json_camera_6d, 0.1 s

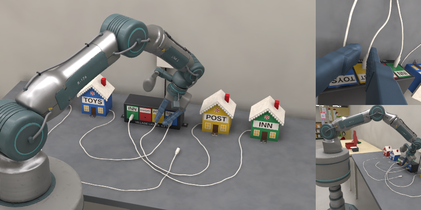R 5 52 1920, -42 72 55, -87 -49 -2, 14. Base. Camera 1080, 1 -86 -51
{"arm": {"position": [0.005, 0.052, 1.920], "rotation": [-0.253, 0.484, -0.838, -0.870, -0.492, -0.021], "gripper": 0.014}, "base": [0.000, 0.000, 0.000]}

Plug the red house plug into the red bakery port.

{"arm": {"position": [0.035, 0.068, 1.886], "rotation": [-0.278, 0.479, -0.832, -0.864, -0.504, -0.002], "gripper": 0.014}, "base": [0.000, 0.000, 0.000]}
